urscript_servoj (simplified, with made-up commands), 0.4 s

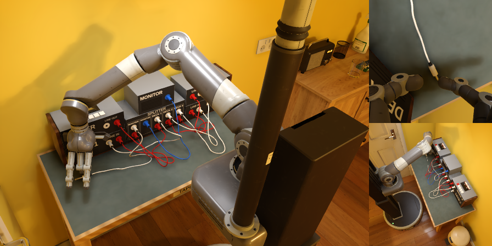R joints -2 66 53 85 -72 68 -98, 554 371 60, -6 4 -100, -83 55 7, 24, tips 0 -24 158, 30 125 157, 0 23 160, -30 124 157. Torso joints 805. Camera -363 570 996, 63 -45 -63, -55 -83 4
servoj([-0.0377, 1.1589, 0.9170, 1.4880, -1.2588, 1.1805, -1.7040])
rq_move(215)
set_thumb([0.000, -0.024, 0.158])
set_index([0.030, 0.125, 0.157])
set_middle([0.000, 0.023, 0.160])
set_ring([-0.030, 0.124, 0.157])
set_torso([0.805])

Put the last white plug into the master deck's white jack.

servoj([-0.0649, 1.2071, 0.8934, 1.4803, -1.2925, 1.1505, -1.8404])
set_thumb([0.000, -0.025, 0.158])
set_index([0.030, 0.124, 0.157])
